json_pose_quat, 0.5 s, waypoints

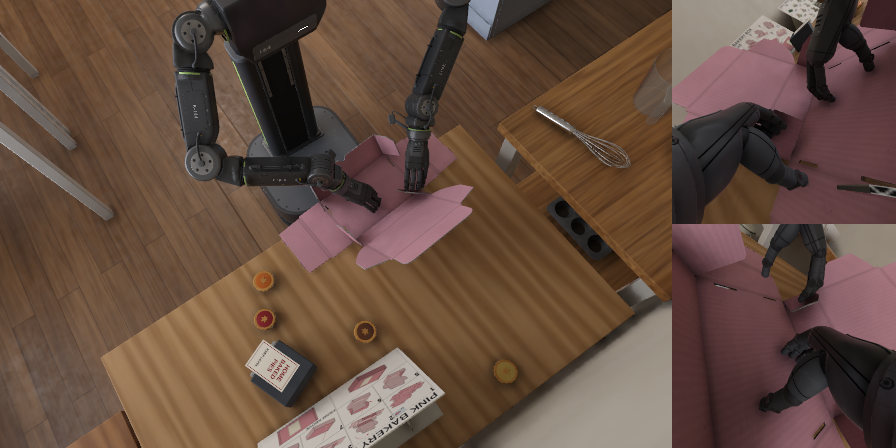R 516 -32 794, 1 0 -100, 68 73 1, 66, tips 12 0 105, 18 76 106, 3 80 105, -10 79 102, -23 80 90. L 547 112 829, 17 -14 -98, -75 63 -21, 65, tips 13 0 104, 19 -78 106, 4 -78 105, -11 -79 102, -23 -79 90. Base. Camera 1045 -318 2122, -35 13 -93, 53 84 -9
{"right": {"position": [0.516, -0.032, 0.794], "rotation": [0.003, 0.367, 0.930, 0.003], "gripper": 0.066, "thumb": [0.012, 0.000, 0.105], "index": [0.018, 0.076, 0.106], "middle": [0.003, 0.080, 0.105], "ring": [-0.010, 0.079, 0.102], "little": [-0.023, 0.080, 0.090]}, "left": {"position": [0.547, 0.112, 0.829], "rotation": [0.046, -0.421, 0.901, -0.098], "gripper": 0.065, "thumb": [0.013, 0.000, 0.104], "index": [0.019, -0.078, 0.106], "middle": [0.004, -0.078, 0.105], "ring": [-0.011, -0.079, 0.102], "little": [-0.023, -0.079, 0.090]}, "base": [0.000, 0.000, 0.000]}

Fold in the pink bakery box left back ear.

{"right": {"position": [0.514, -0.033, 0.784], "rotation": [0.003, 0.367, 0.930, -0.001], "gripper": 0.047, "thumb": [0.013, 0.011, 0.105], "index": [0.017, 0.073, 0.105], "middle": [0.003, 0.077, 0.106], "little": [-0.024, 0.080, 0.089]}, "left": {"position": [0.558, 0.094, 0.838], "rotation": [0.058, -0.539, 0.836, -0.089], "gripper": 0.066, "thumb": [0.012, -0.002, 0.105], "index": [0.018, -0.079, 0.105], "middle": [0.004, -0.079, 0.105], "ring": [-0.011, -0.078, 0.103], "little": [-0.023, -0.080, 0.090]}, "base": [0.000, 0.000, -0.001]}
